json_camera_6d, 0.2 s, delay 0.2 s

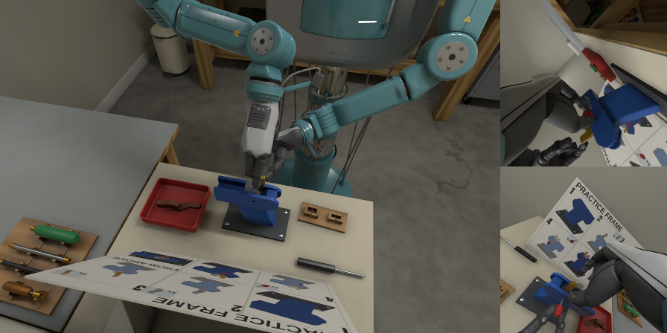R 21 9 564, 2 67 74, -30 71 -63, 28, tips 15 17 124, 15 77 126, 6 43 74. L 25 19 653, -30 76 -58, 95 21 -21, 2, tips 12 -35 124, 17 -59 125, 7 -45 63. Base. Camera 636, -3 -62 -78
{"right": {"position": [0.021, 0.009, 0.564], "rotation": [0.952, 0.215, -0.216, -0.304, 0.712, -0.633], "gripper": 0.028, "thumb": [0.015, 0.017, 0.124], "index": [0.015, 0.077, 0.126], "middle": [0.006, 0.043, 0.074]}, "left": {"position": [0.025, 0.019, 0.653], "rotation": [0.031, 0.616, 0.787, 0.955, 0.215, -0.205], "gripper": 0.002, "thumb": [0.012, -0.035, 0.124], "index": [0.017, -0.059, 0.125], "middle": [0.007, -0.045, 0.063]}, "base": [0.000, 0.000, 0.000]}

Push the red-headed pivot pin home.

{"right": {"position": [0.021, -0.041, 0.519], "rotation": [0.952, 0.215, -0.216, -0.304, 0.712, -0.633], "gripper": 0.028, "thumb": [0.015, 0.017, 0.124], "index": [0.015, 0.077, 0.126], "middle": [0.006, 0.043, 0.074]}, "left": {"position": [0.025, 0.017, 0.654], "rotation": [0.029, 0.618, 0.786, 0.956, 0.212, -0.202], "gripper": 0.005, "thumb": [0.015, -0.032, 0.124], "index": [0.022, -0.061, 0.126], "middle": [0.007, -0.045, 0.063]}, "base": [0.000, 0.000, 0.000]}
